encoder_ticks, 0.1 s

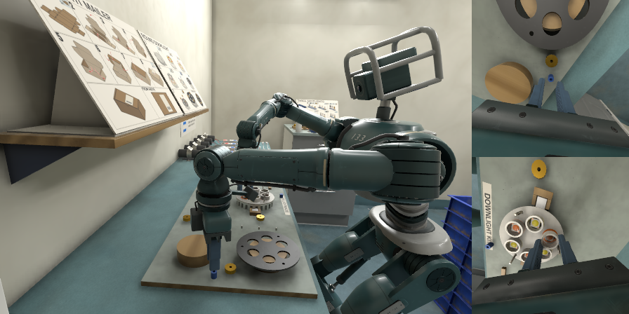R joints 115 5 -114 83 -61 74 -52, 462 21 68, 0 -1 -100, 87 50 0, 32. L joints 112 55 -116 79 -77 85 -141, 519 388 57, 0 1 -100, -31 95 1, 23. Torso joints 252. Base. Camera 455 828 392, 5 -97 -25, -100 -6 3
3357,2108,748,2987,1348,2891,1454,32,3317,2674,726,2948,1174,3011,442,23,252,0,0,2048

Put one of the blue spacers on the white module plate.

3355,2111,746,2993,1342,2881,1452,27,3306,2674,725,2945,1171,3000,440,23,252,0,0,2048
